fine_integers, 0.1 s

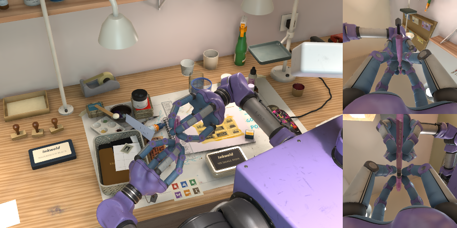R 586 -13 1023, -24 97 -4, -66 -13 74, 19, tips 0 -24 175, 18 1 174, 1 14 177, -21 -3 176. L 581 0 965, 27 -92 29, 71 -2 -71, 12, tips 0 19 178, 18 -1 178, 5 -12 175, -12 6 174. Camera -270 502 1946, 66 -38 -65, -51 -86 -1
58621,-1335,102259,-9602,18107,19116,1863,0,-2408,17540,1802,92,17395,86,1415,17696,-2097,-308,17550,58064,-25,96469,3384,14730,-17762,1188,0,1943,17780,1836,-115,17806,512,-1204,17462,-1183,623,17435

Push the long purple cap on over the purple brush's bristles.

58590,-1316,102206,-9602,18136,19084,363,0,-2403,17503,1716,-13,17363,46,979,17467,-1702,-205,17354,58059,-16,96529,3383,14683,-17779,0,-100,1223,17421,567,411,17144,119,-497,17055,-240,-18,16875
